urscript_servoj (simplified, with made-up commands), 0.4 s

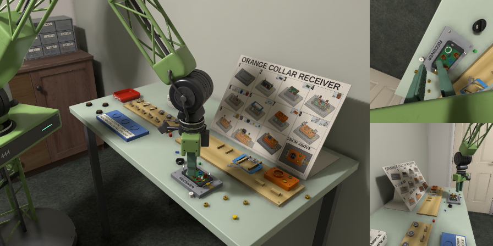R joints 3 40 105 0 35 -17, 841 -38 881, 0 0 -100, -25 97 0, 25. Torso joints 589. Camera 1069 -729 1410, -30 84 -46, 94 33 -1
servoj([0.0488, 0.6934, 1.8296, -0.0006, 0.6168, -0.2961])
rq_move(194)
set_torso([0.589])

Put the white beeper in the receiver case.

servoj([0.0804, 0.7037, 1.8190, 0.0023, 0.6170, -0.9230])
